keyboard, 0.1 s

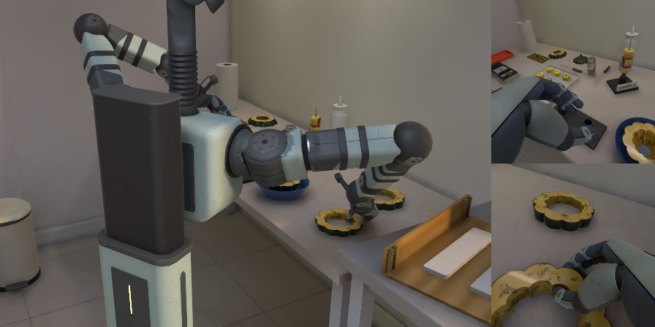R 328 730 1400, -32 81 50, 90 10 43, 24, tips 14 22 103, 20 58 105, 6 59 104, -8 34 50. L -56 488 1624, 68 74 0, 0 0 -100, 25, tips 13 -21 104, 20 -58 106, 5 -58 105, -9 -34 55. Base. Camera 747, 0 37 93, 100 -1 0

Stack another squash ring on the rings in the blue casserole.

R> x15 thumb 0 1 0
